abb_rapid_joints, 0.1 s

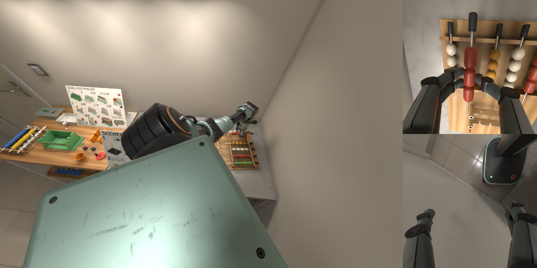R joints -34 6 136 -1 -103 -90, 224 -277 985, -3 -12 -99, -7 99 -12, 126, tips 0 -75 146, 12 74 147, -12 74 147. L joints 32 24 49 16 -80 51, 556 482 935, 4 8 -100, -40 -91 -9, 16, tips 0 17 145, 12 -17 147, -12 -17 147. Torso joints 915. Base. Head 66 52. Camera 83 69 1669, 25 56 -79, 91 -41 0
T_ROB_R: MoveAbsJ [-34.4,6.4,136.0,-1.4,-103.4,-90.5], vmax, fine, tool0;
T_ROB_R: g_MoveTo 126.1;
T_ROB_R: Set_thumb [0.0,-74.9,145.6];
T_ROB_R: Set_index [11.5,73.6,146.7];
T_ROB_R: Set_middle [-11.5,73.6,146.7];
T_ROB_L: MoveAbsJ [31.8,24.1,49.2,16.4,-80.4,51.0], vmax, fine, tool0;
T_ROB_L: g_MoveTo 16.3;
T_ROB_L: Set_thumb [0.0,16.7,145.5];
T_ROB_L: Set_index [11.5,-16.6,146.9];
T_ROB_L: Set_middle [-11.5,-16.8,146.7];
Set_torso [915.1];
Set_base [0.0,0.0,0.0];
Set_head [65.8,52.5];

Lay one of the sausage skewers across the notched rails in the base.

T_ROB_R: MoveAbsJ [-34.3,6.4,135.9,-1.4,-103.5,-90.5], vmax, fine, tool0;
T_ROB_L: MoveAbsJ [30.5,26.0,58.0,18.3,-88.1,52.6], vmax, fine, tool0;
T_ROB_L: g_MoveTo 1.4;
T_ROB_L: Set_thumb [0.0,5.3,140.9];
T_ROB_L: Set_index [11.5,-6.8,143.1];
T_ROB_L: Set_middle [-11.5,-7.9,143.7];
Set_head [65.7,52.5];
